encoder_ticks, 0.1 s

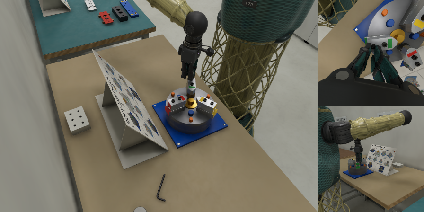R joints 102 40 64 132 85 71 -8, 517 -82 169, 0 0 -100, 99 14 0, 11. Torso joints 794. Base. Camera 1197 246 832, -53 -37 -76, -58 81 1
3208,2507,2780,3547,3012,2852,1962,11,794,0,0,2048

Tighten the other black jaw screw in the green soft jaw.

3196,2509,2789,3556,3002,2861,2251,0,796,0,0,2048
